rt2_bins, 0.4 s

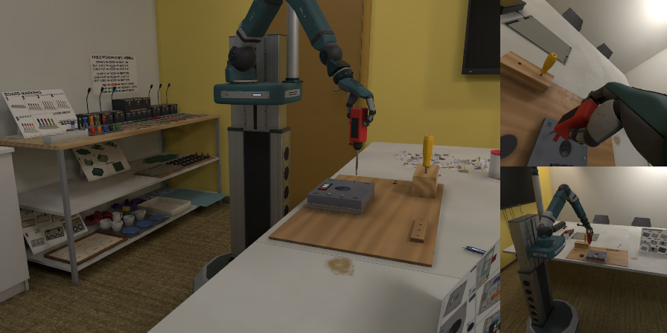R 287 518 254, 3 -2 -100, 37 93 -1, 36, tips 16 21 124, 23 72 125, 6 72 125. Base. Camera 1638 762 416, -88 -41 -22, -42 91 -1

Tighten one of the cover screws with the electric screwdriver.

0 129 126 121 128 128 126 198 128 128 128 128 128 128 128 128 128 128 128 128
